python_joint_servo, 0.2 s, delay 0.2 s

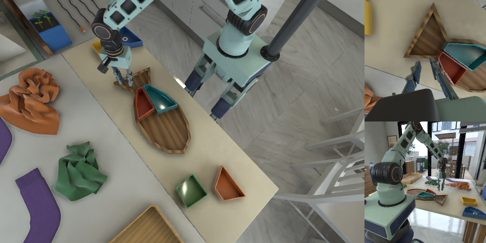R joints 0 41 -32 102 30 47 93, 485 -195 893, -1 2 -100, -65 76 2, 30. Torso joints 373. Base. Camera 652 284 1576, -32 -23 -92, -76 65 10
arm.servo_j([-0.002, 0.722, -0.553, 1.777, 0.517, 0.813, 1.625])
arm.gripper.move(0.030)
torso.move(0.373)
base.move(0.000, 0.000, 0.000)

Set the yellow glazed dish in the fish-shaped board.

arm.servo_j([0.194, 0.826, -0.606, 1.609, 0.567, 0.904, 1.668])
